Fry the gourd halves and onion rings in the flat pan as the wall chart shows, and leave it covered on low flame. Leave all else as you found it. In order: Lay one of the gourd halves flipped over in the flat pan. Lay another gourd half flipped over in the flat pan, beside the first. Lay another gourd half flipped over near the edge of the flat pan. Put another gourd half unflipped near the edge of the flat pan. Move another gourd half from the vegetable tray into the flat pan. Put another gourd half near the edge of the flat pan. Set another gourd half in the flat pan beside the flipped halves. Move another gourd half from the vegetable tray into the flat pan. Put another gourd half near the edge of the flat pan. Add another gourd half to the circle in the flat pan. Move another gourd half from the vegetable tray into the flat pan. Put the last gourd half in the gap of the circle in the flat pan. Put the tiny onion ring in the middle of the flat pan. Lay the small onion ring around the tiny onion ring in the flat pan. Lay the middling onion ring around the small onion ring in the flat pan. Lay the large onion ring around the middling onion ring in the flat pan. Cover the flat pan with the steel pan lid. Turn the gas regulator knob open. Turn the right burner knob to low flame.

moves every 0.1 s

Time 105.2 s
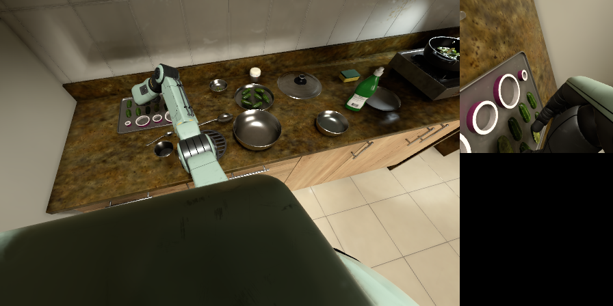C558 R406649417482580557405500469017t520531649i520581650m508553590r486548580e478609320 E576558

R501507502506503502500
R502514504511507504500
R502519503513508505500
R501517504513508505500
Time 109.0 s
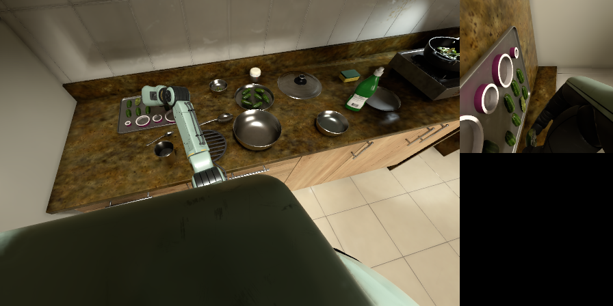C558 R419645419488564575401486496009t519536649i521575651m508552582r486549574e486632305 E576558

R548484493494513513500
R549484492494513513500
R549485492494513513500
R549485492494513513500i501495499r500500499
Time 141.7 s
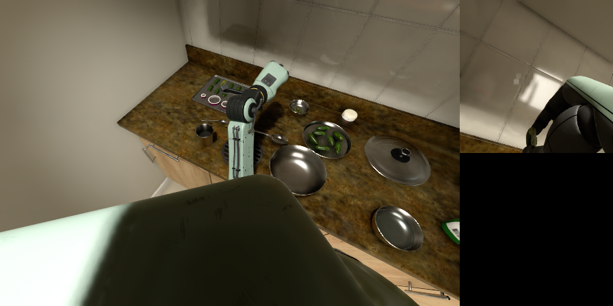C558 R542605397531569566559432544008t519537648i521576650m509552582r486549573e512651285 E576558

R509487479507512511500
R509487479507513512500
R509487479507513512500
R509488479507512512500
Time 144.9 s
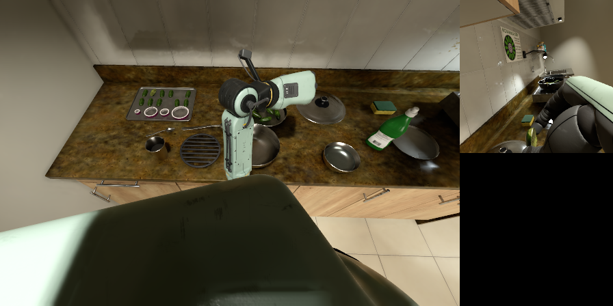C557 R554589369533562571593468484009t519536649i521576650m508553582r486549573e509645295 E576558

R500500500 B487501440
B487501444
B488501448
B490501453
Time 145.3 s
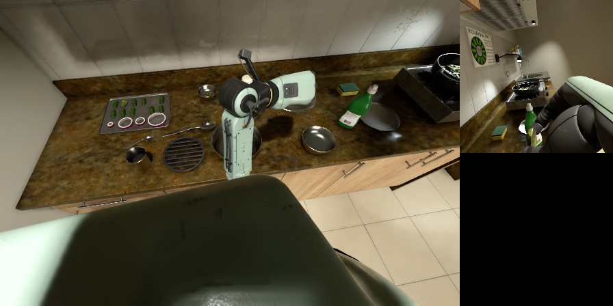C558 R553589369533562571593468484009t519536649i521576650m508553582r486549573e509645295 E576558

R500500500 B492501459
B493501466
R500500501 B494500473
B496500481
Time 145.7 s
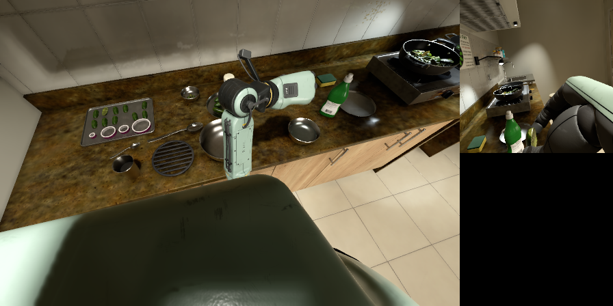C558 R553589369533562571593468484009t519536649i521576650m508553582r486549573e509645295 E576558

R499500500 B498500489
R499500500
hold
hold
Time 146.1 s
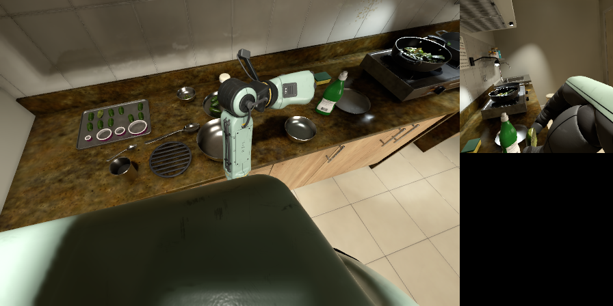C558 R553589369533562571593468484009t519536649i521576650m508553582r486549573e509645295 E576558

R500500500
hold
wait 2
B503500500
B507500500
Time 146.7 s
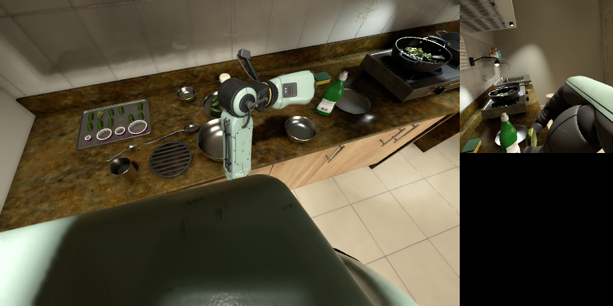C557 R553589369533562571593468484009t519536649i521576650m508553582r486549573e509645295 E576558

B511500501
B514500501
B518500501
B522500501
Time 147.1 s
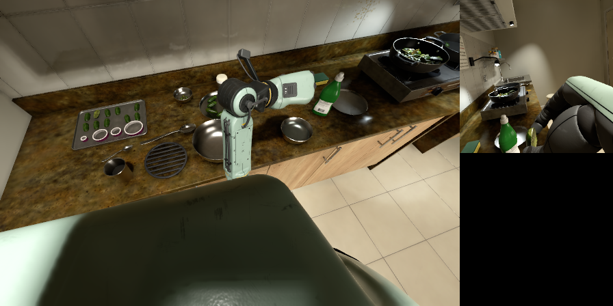C558 R553589369533562571593468484009t519536649i521576650m508553582r486549573e509645295 E576558

B526500502
B529500502
Rt502506499i500496499 B533500502
B536500502
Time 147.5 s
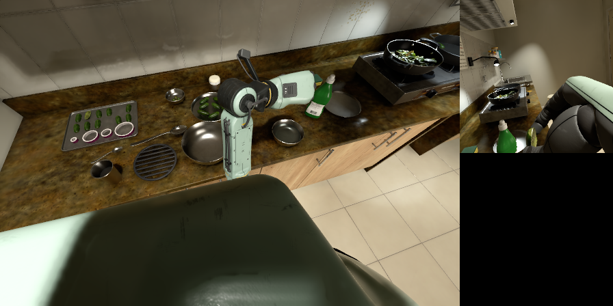C558 R553589369533562571593468484009t519536649i521576650m508553582r486549573e509645295 E576558

B539500503
B542500503
B546500504
B548500504
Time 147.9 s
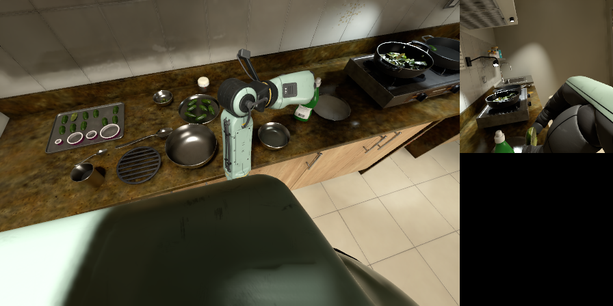C557 R553589369533562571593468484008t520537649i521576650m508553582r486549573e511645296 E576558

B551500504
B553500504
B556500505
B558500505
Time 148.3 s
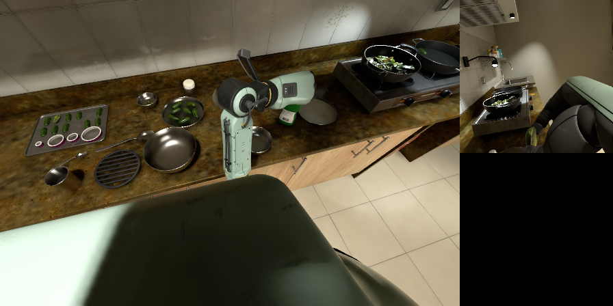C558 R553589369533562571593468484008t520537649i521576650m508553582r486549573e512645296 E576558

B560500505
B561500505
Rt499505499i500495499 B563501506
B564501506
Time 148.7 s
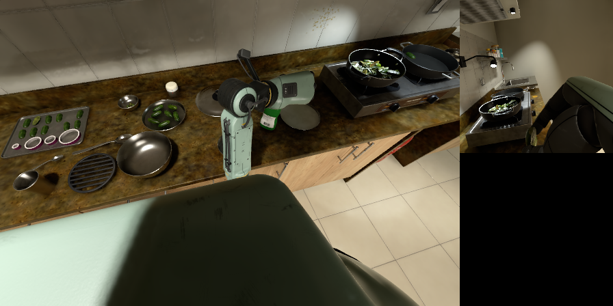C557 R553589369533562571593468484008t520537649i521576650m508553582r486549573e509645295 E576558

B565500504
B566500503
B567500505
B567501506
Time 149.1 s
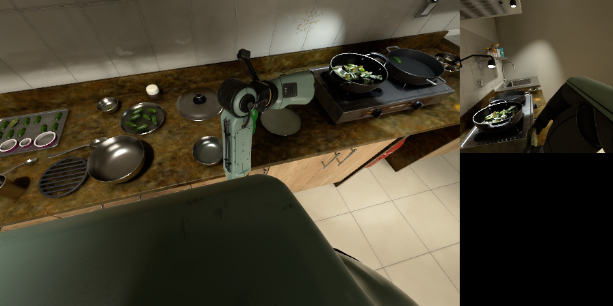C558 R553589369533562571593468484008t519537649i521576650m508553582r486549573e509645295 E576558

B567501506
B567500504
B567500503
B566500505
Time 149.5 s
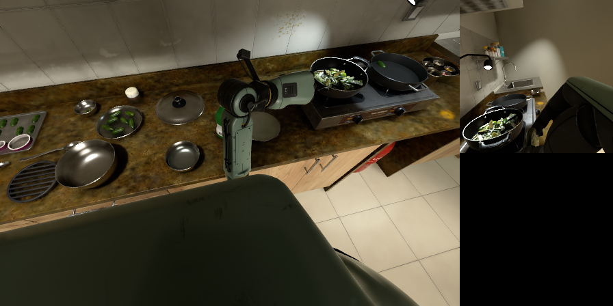C558 R553589369533562571593468484008t519537649i521576650m508553582r486549573e509645295 E576558

B565501506
B565501506
B564500504
B562500503
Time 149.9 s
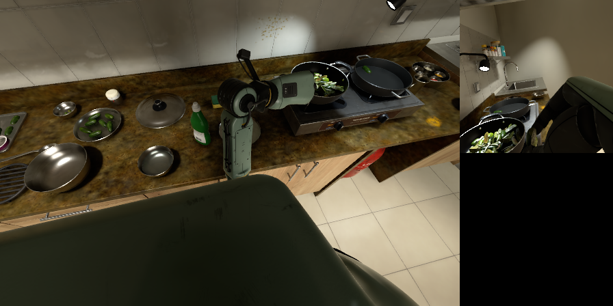C558 R553589369533562571593468484008t519537649i521576650m508553582r486549573e509645295 E576558

B560500505
B558500505
B557500505
B555500505
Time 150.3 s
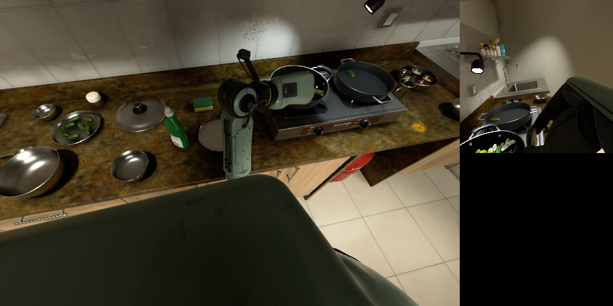C558 R553589369533562571593468484008t519537649i521576650m508553582r486549573e512645296 E576558

B552500504
B549500504
B546500504
B544500504
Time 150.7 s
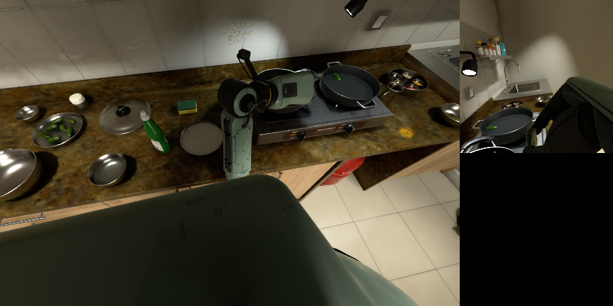C558 R553589369533562571593468484008t519537649i521576650m508553582r486549573e509645295 E576558

B541500504
B538500503
B534500503
B531500503
